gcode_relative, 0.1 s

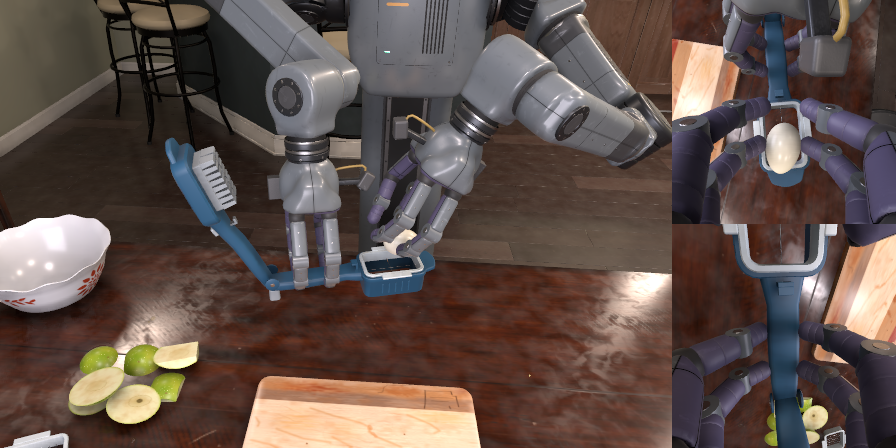R 643 -149 138, 16 4 -99, 95 26 17, 27, tips 22 -23 174, 22 23 174, -22 21 174, -22 -23 174. L 612 -37 201, 8 -52 -85, -99 -16 1, 27, tips 22 24 175, 22 -22 175, -22 -27 176, -22 27 176. Camera 1250 -52 624, -83 -9 -55, -10 99 0

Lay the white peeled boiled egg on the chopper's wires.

T1 G91 G1 X0.0 Y0.1 Z0.0 A0.0 B0.0 C0.0 S12.2
T2 G91 G1 X1.7 Y-3.8 Z-7.2 A-0.1 B0.2 C0.0 S26.7
